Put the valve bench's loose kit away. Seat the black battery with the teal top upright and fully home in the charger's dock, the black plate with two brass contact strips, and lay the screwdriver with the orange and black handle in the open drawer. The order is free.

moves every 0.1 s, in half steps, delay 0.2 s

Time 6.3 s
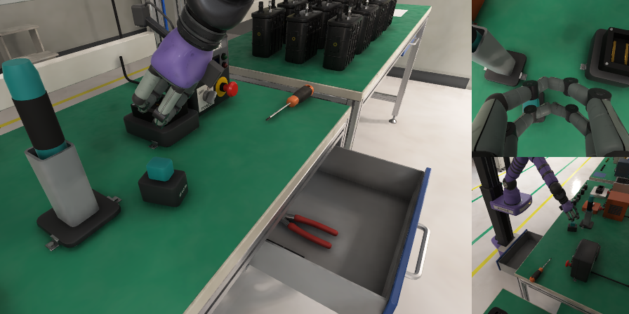C536 R464556363446582519534501594000t518493642i518504641m482506640r482495640e537463287

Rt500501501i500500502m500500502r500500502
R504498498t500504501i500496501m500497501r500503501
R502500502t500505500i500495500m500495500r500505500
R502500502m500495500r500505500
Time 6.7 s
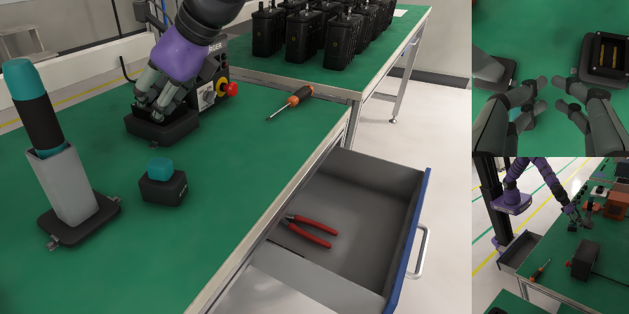C536 R463556367446582521536500593003t518489646i518509646m482513646r482488646e534467290

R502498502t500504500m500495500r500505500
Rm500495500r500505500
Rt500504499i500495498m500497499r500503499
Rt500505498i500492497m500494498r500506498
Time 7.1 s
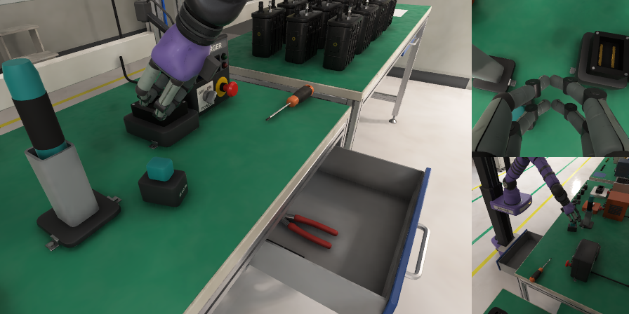C536 R464556367446582521536500593000t518493647i518507647m482508647r482493647e534467290

R502500496t500503498i500494498m500497498r500503498
R507502484500498500500t500490500i500508500m500510500r500490500
R512502475t500474501i500528501m500527501r500472501
R516502469500496502500t500470500i500535499m500535500r500466500
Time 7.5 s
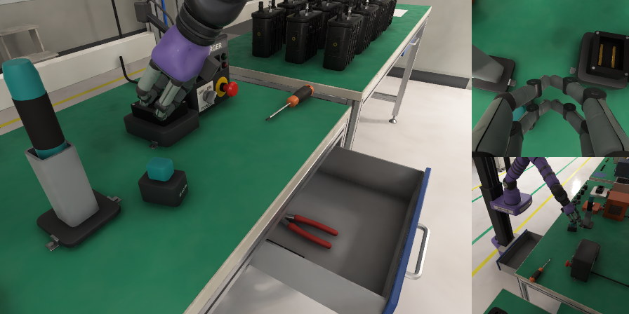C536 R464557367446582521536500593000t518494647i518506647m482507647r482494647e534466290

R512504465500494500500t500475499i500530499r500471500
R512506465500494500500t500484498
R510506463500494500500t500492499
R514508467500496500500
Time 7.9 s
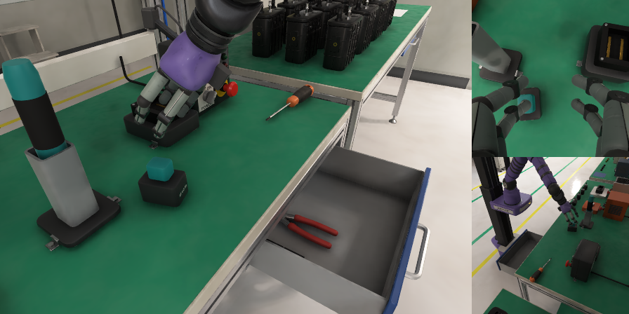C536 R467557360445581520533500594060t518463647i518538647m482539647r482462647e538463288

R514510465500496500500
R516514467500496500500
R514518473500496502500
R511524479500496502500
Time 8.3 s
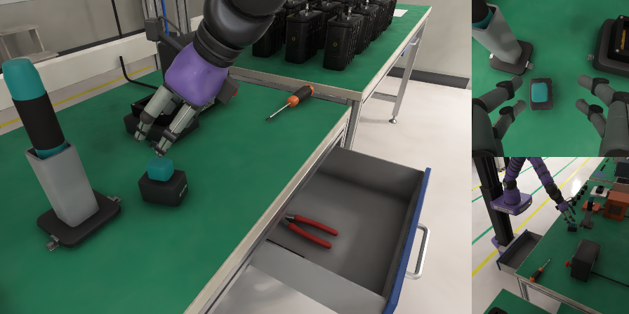C536 R470560352444581518530499595069t518457646i518543647m482543646r482457647e542460286

R509524483498496500500
R507518490
R504512494500498500500
R502506494
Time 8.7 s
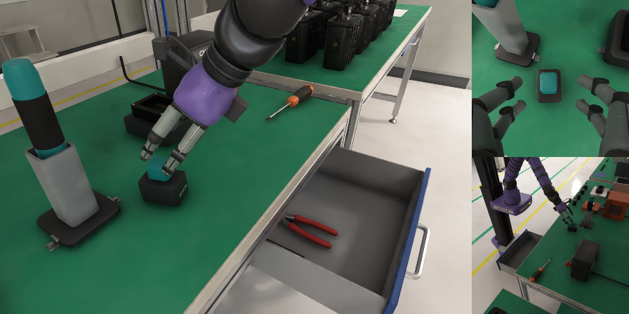C536 R472565348444581516528500596069t518457646i518543647m482543646r482457647e544459287

hold
R500500502
R502498504
hold
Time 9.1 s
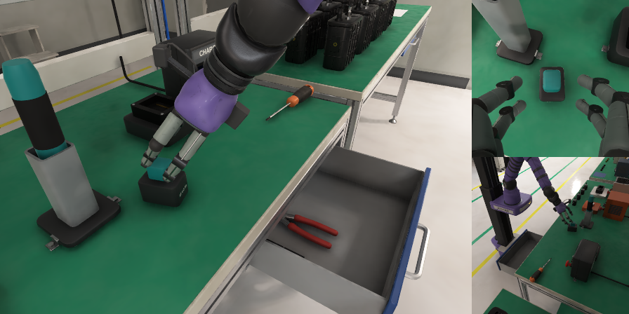C536 R472566347443581516526500596069t518457646i518543647m482543646r482457647e544459287

R498506502t500501500i500499500m500499500
R494518502t500505500i500493500m500493500r500507500
R490530501500502500500t500501500i500499500m500499500r500501500
R488536503t500503500i500495500m500495500r500505500
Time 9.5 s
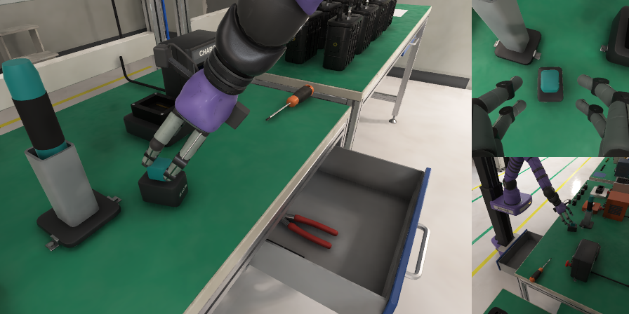C536 R472567347443581516527500596069t518457646i518542647m482543646r482457647e544460288

R490538501500502500500t500501500i500501500m500501500r500500499
R492534502t500501500m500499500
R490528499i500499500r500501500
R492518500t500504500i500493500m500493500r500506500
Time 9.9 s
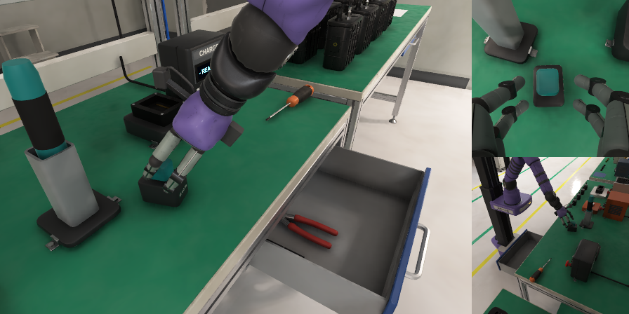C536 R470575348444581517529500596062t518461647i518539647m482539647r482462647e542464292

R494510500t500501500i500499500m500499500r500501500
R498504500t500504500i500496500m500495500r500504500
Rt500501500i500501500m500501500r500499500
Rt500501500i500501500m500501500
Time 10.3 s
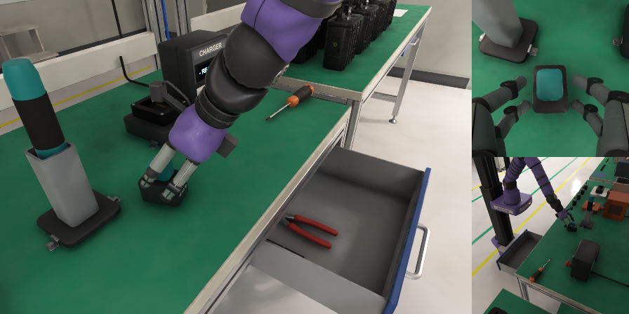C536 R468579348444581516528500596057t518463647i518536647m482536647r482464646e540466295

R500500500t500499500
Rt500504500i500495500m500495500r500505500
R502500502t500505500i500495500m500495500r500505500
Ri500495500m500495500
Rt500505500i500495500m500495500r500505500
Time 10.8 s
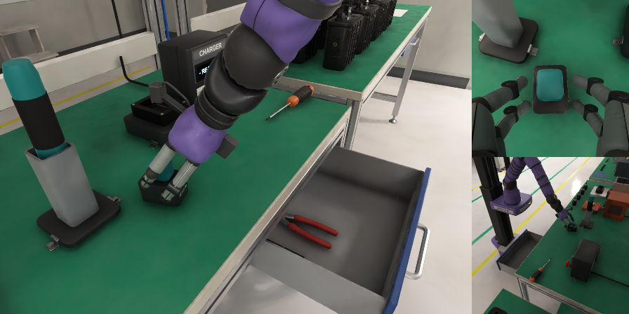C536 R468579348444581516528500596053t518465647i518535647m482535647r482466646e540466296

Rt500505500i500495500m500495500r500500501
Rt500505500i500495500m500495500r500500501
Rt500505500i500495500m500501500r500500499
R500498498t500505500i500495500m500500499r500501499
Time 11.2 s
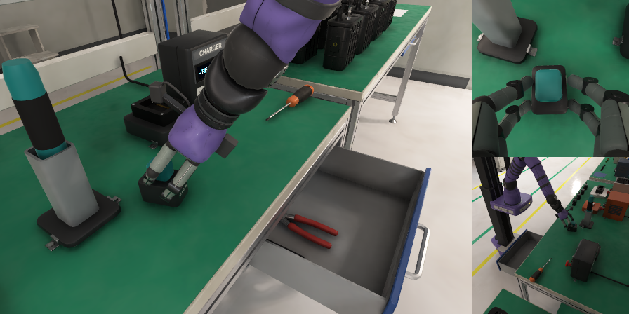C536 R468579349444581516528500596041t518472647i518529647m482531647r482467647e540467296

R500500500t500505500i500495500
Rt500505500i500495500m500499500
Rt500505500i500495500m500500501
R502498502t500500499i500495500
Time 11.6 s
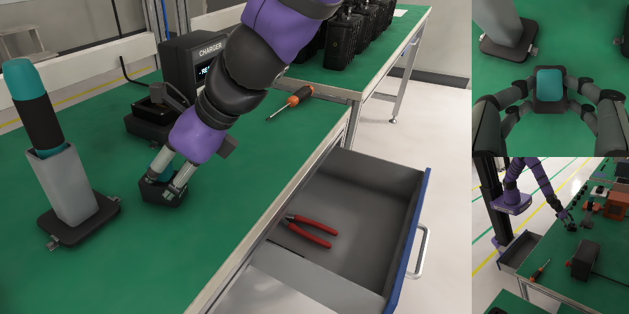C536 R468579348444581516528500596030t518477647i518523647m482531646r482467646e540466295

Rt500503499i500496499m500495499r500504500
Rt500512495i500483493m500482495r500518496
Rt500522492i500473488m500471490r500530491
Rt500524490i500469485m500468488r500534488
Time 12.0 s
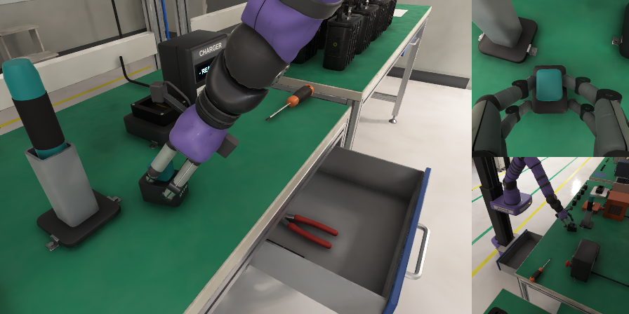C536 R468579349444581516528500596027t518478647i518521647m482530647r482467647e541466296

R500492498m500468488
R498480498i500469485
R496462502500502500500
R497440512500506500500
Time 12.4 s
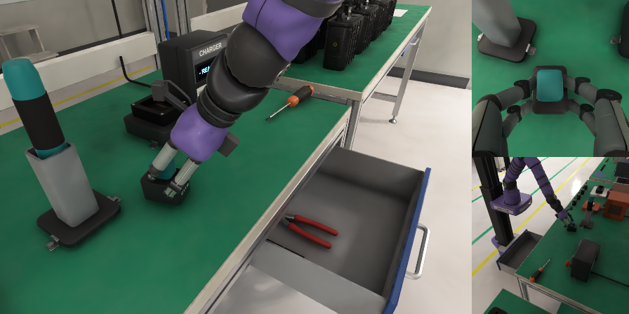C536 R469578349444581516528500596024t518480646i518520646m482529646r482469646e541466296

R495428524500508500500
R491424542500510500500
R488432563500514500500
R487452583500516500500
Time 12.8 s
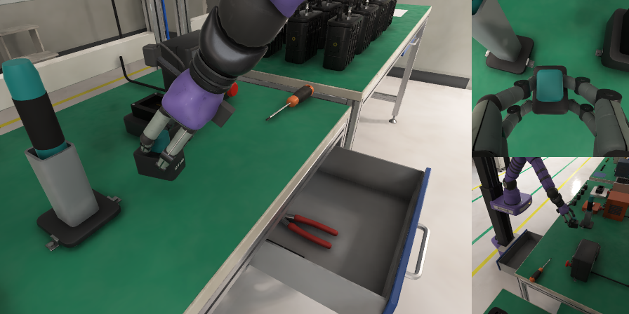C536 R468565353445581519533500595024t518480646i518520646m482529646r482469646e540462289

R484474595500516500500
R484490601500516500500
R484496601502516500500
R484498601502514500500
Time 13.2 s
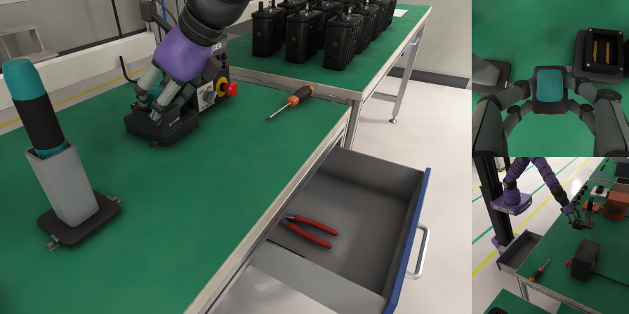C536 R464556372448581525543501590024t518480646i518520646m482529646r482469646e534466290

R482498597502512502500
R484498591502512502500
R487496575502512502500
R491492552502508502500
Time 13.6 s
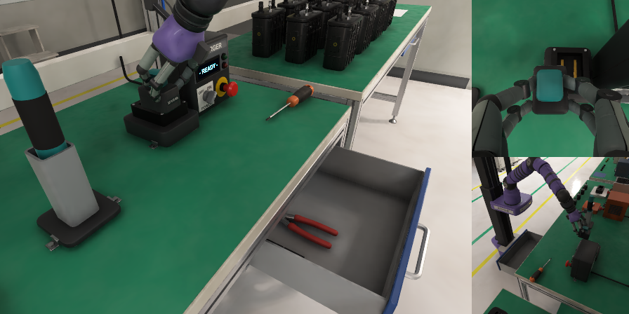C536 R461557394451582530552500585024t518480646i518520646m482529646r482469646e527481301

R494496534502504502500
R499496520
R502496508
hold
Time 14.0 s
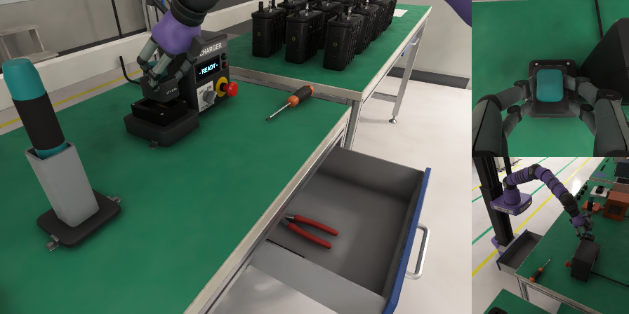C536 R459557404452581533556500583024t518480646i518520646m482529646r482469646e525493309

hold
hold
hold
R500496496
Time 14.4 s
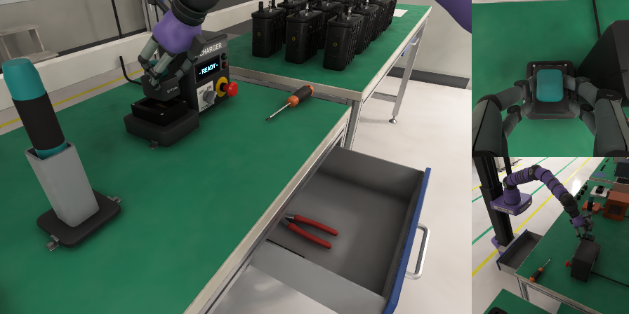C536 R459556404451581533557500582024t518480646i518520646m482529646r482469646e525494310

R502494494
R498494496
R496498498500500500500
R498498498
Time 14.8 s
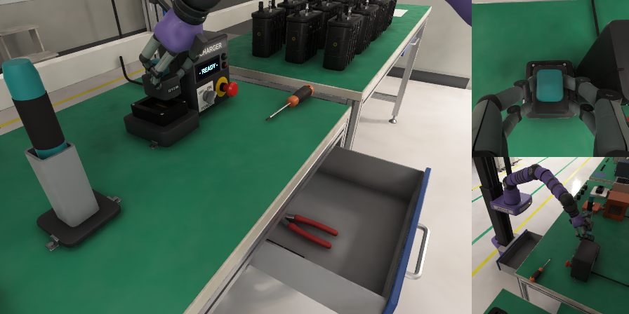C536 R460556404451581533557500582024t518480646i518520646m482529646r482469646e526493309

R500498498
R490502501508498495500
R480510505515498489500
R478512503519498487500
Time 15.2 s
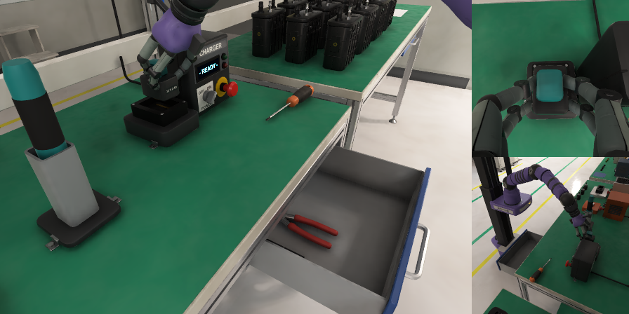C536 R459556404452581534557499582024t518480646i518520646m482529646r482469646e525493309

R486512501519498487500
R496508500512500493500
R500510502
R502510500
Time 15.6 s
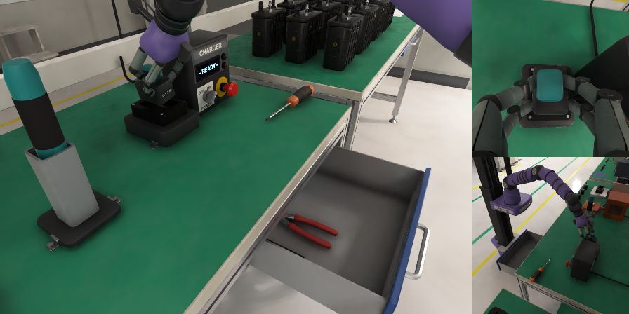C536 R454559405459580543554483582024t518480646i518520646m482529646r482469646e520495306

R498508492
R499504490
R498504496496500504500
R500508502490500507500
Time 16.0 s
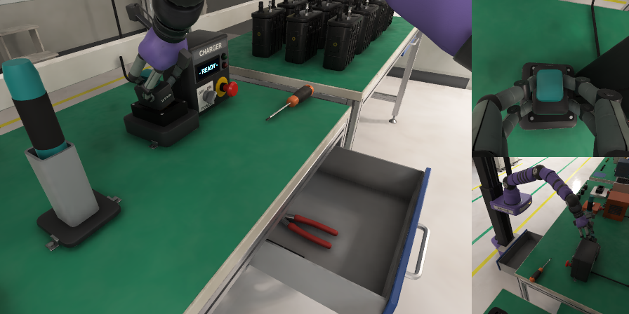C536 R454561404459580544554482582024t518480646i518520646m482529646r482470646e519496305

R504510504485500509500
R505512508483500511500
R505512508483500511500
R506510506490500507500
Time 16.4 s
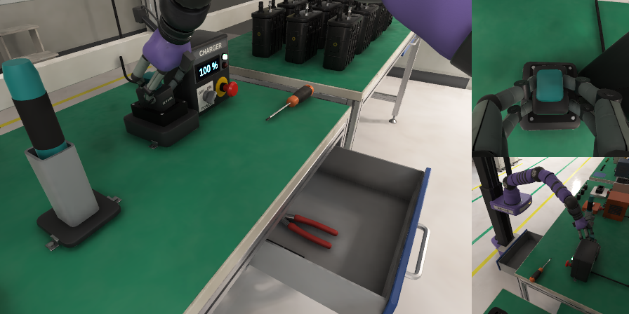C536 R455564405455581538555491583023t518480646i518520646m482529646r482470646e521497308

R504508502496500504500
R502502500
hold
hold
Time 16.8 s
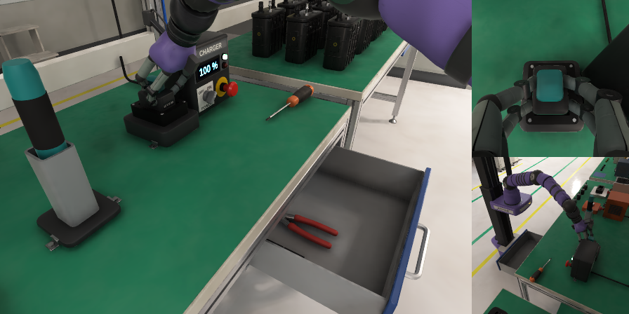C536 R455566406451581533555499583023t518480646i518520646m482529646r482470646e524501313

R500502498
Rt500519492i500473487m500472491r500528490
R496500496t500508497i500488496m500488497r500512497
R496498498t500499500i500500501m500500501r500500501
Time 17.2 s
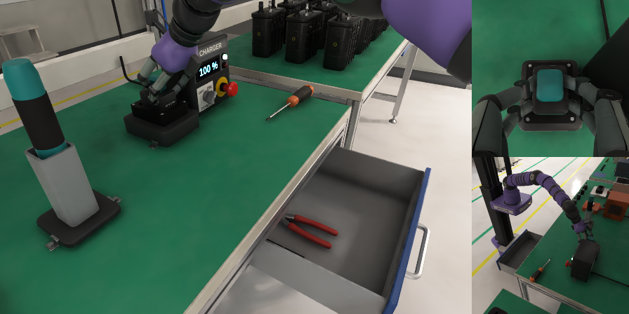C536 R456566406451581533555500583023t518480646i518520646m482529646r482470646e524501313

Rt500499500i500501500m500501500r500499500
Rt500498500i500501500m500501500r500498500
Rt500498499i500501499m500501499r500498499
Rt500495500i500504500m500504500r500496500
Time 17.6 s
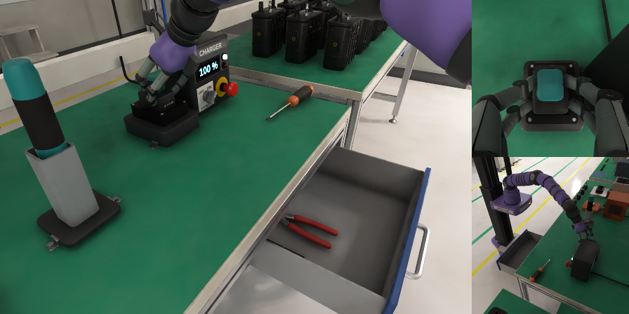C536 R455565406451581533555499583028t518478646i518522647m482532647r482468647e524501313

R502498500t500487500i500515499m500510499r500491500
R504498502t500487501i500515500m500510500
Ri500511500m500506500r500495500
Ri500504500m500501500r500499500
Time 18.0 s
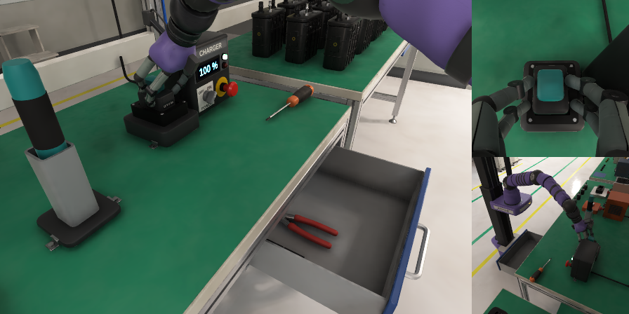C536 R455565406451581533555499583044t518470646i518530647m482537646r482462646e524501313

Rm500497500r500502500
R502496496m500496500r500504500
R504488496
R508478498
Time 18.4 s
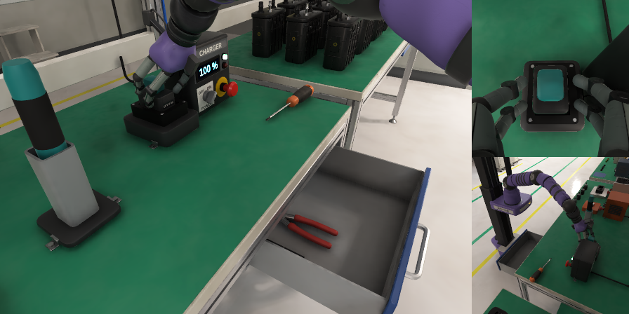C536 R455565406451581533555499584057t518463647i518537647m482540646r482460646e524501313

R518470493
R529470484
R544464471e514430465
R563460460t500502500i500498500m500498500r500502500
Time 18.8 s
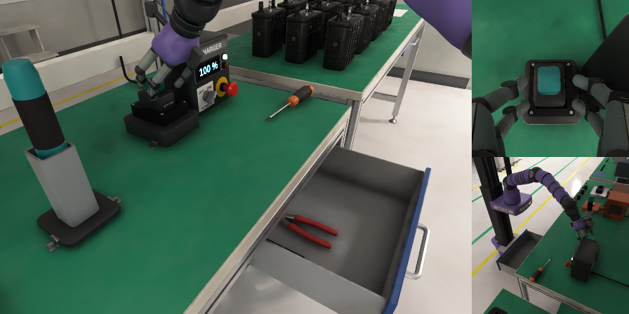C536 R458561405451581533555499583057t518463647i518537646m482538646r482463646e525497311

R574464468498504500500t500503500i500496500m500496500r500504500
R581476485496508500500t500501500i500499500m500499500r500501500
R568488500492516500500m500499500r500501500
R540498506488526501500i500501500
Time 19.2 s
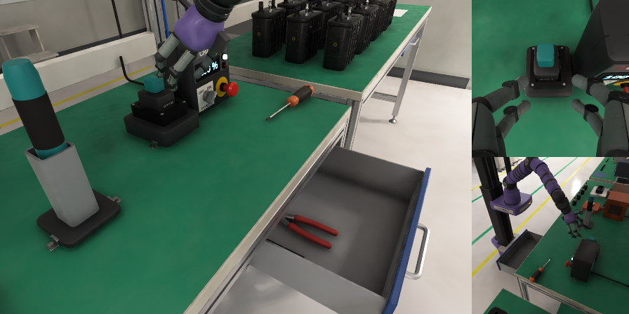C536 R472553398452581534557500582053t518465647i518535647m482536646r482465646e530480303

R527506514486532501500
R535510522486532501500
R542512529488534501500
R546514533488534503500
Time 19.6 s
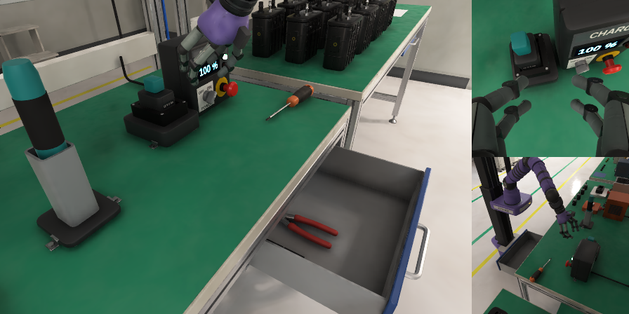C536 R482553400458583535572507569054t518465647i518535646m482535646r482465646e533477302

R546514533488534503500
R548514533490534503500
R546514531492534504500
R550514533492534504500
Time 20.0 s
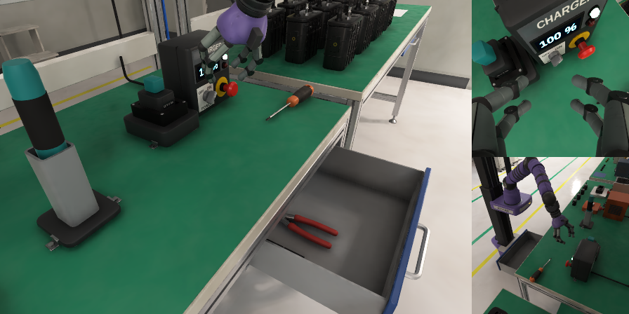C536 R492556408465586537587515547054t518465647i518535646m482535646r482465646e532481305

R550514535492534504500
R546514533492534504500
R544514531492534504500
R548512529494536504500
